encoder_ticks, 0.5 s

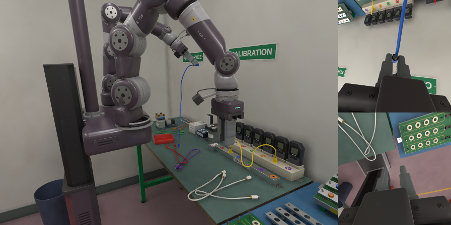R joints 42 2 29 113 0 36 -37, 287 -396 298, 1 -1 -100, -11 -99 1, 23. L joints -5 6 -16 123 37 30 128, 483 84 524, 60 -35 -71, 51 86 0, 13. Torso joints 818. Base. Camera -95 -831 533, 40 88 -25, 90 -42 -5
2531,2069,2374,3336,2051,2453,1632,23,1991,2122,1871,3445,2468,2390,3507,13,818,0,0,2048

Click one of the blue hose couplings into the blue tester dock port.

2532,2069,2374,3336,2051,2453,1632,23,1991,2122,1871,3445,2468,2390,3508,0,818,0,0,2048
